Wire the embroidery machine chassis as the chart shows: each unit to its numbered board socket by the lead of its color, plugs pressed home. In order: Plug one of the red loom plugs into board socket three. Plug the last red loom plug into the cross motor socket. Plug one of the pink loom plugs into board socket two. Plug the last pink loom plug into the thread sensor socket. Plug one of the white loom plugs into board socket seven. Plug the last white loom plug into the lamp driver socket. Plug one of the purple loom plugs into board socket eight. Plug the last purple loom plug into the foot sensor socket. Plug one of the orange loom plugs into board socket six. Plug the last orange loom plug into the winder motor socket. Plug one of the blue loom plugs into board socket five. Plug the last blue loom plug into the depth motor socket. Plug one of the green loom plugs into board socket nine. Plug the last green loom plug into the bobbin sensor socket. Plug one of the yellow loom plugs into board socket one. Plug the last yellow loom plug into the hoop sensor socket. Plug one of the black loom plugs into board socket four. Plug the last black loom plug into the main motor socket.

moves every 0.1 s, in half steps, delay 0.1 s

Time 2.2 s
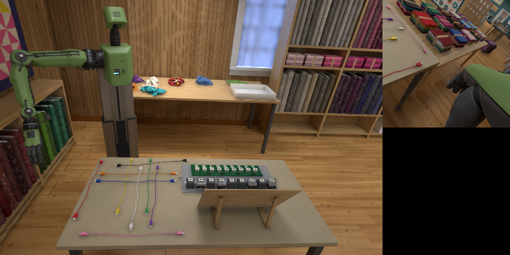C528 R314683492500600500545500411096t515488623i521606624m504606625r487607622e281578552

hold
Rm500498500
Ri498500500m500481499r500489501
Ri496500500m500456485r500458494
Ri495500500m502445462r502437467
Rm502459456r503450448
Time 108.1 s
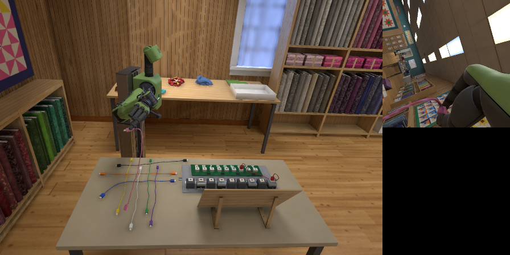C528 R452608446459547421541432439003t516533624i516557626m507545563r490543556e412638540

B428495569
B429495569
B431495568
B433495566
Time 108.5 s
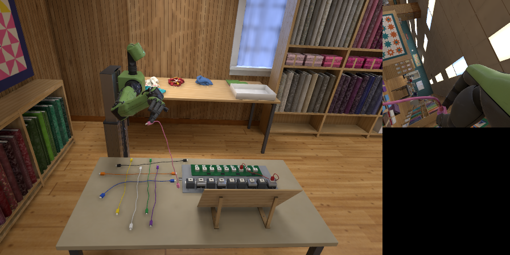C528 R467608463477547414553432449003t516533624i516557626m507545563r490543556e408638546

B435496563
R499500499 B439496559
B442496556
B446497552
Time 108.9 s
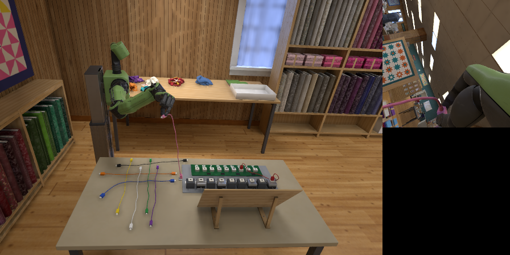C528 R479608481495547412562432460003t516533624i516557626m507545563r490543556e404638550

B452497545
B458498541
R503502500 B464498535
R501500499500500500500 B470498529
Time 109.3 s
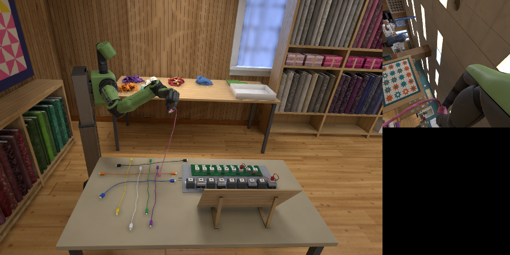C528 R485608496509547412568432471003t516533624i516557626m507545563r490543556e400639554

B476499522
Rt500512496i502488495 B483499514
R499500499t500513496i502486495 B490499509
Rt500512496i502488495
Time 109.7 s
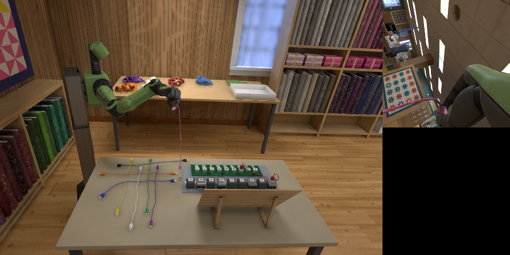C528 R486608502515547413569432476003t516533624i516557626m507545563r490543556e398639554

B503499501
B508499502
B514499504
B519499506
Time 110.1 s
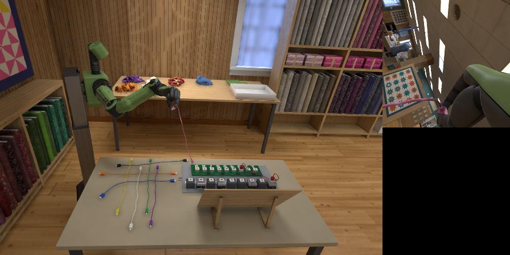C528 R486608502514547413569432475003t515533624i516557625m507545563r490543556e399639554

B524500507
B529500508
R503500503 B534500507
B539500506
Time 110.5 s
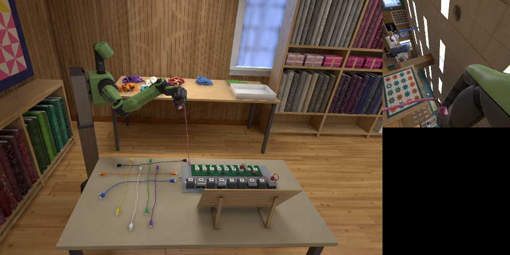C528 R495608506514547413569432475003t515533624i516557625m507545563r490543556e408639559

B543500507
B547501507
B551501507
B555501505
